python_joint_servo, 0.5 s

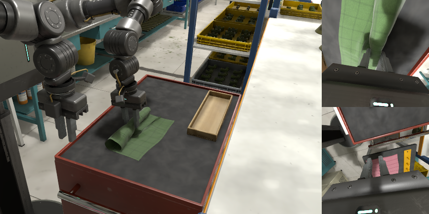R joints 124 17 -111 116 -66 24 96, 451 -116 143, 1 0 -100, 100 4 1, 20. L joints 110 21 -118 119 -65 0 97, 478 166 25, 12 2 -99, -99 -4 -13, 28. Torso joints 771. Base. Camera 905 -576 596, -34 79 -51, 90 42 5
right.servo_j([2.161, 0.290, -1.931, 2.029, -1.160, 0.420, 1.682])
right.gripper.move(0.020)
left.servo_j([1.920, 0.373, -2.054, 2.074, -1.138, -0.001, 1.692])
left.gripper.move(0.028)
torso.move(0.771)
base.move(0.000, 0.000, 0.000)

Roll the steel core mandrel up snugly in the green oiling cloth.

right.servo_j([2.164, 0.289, -1.928, 2.035, -1.160, 0.420, 1.689])
left.servo_j([1.811, 0.133, -2.263, 1.308, -1.348, 0.987, 1.002])
left.gripper.move(0.000)
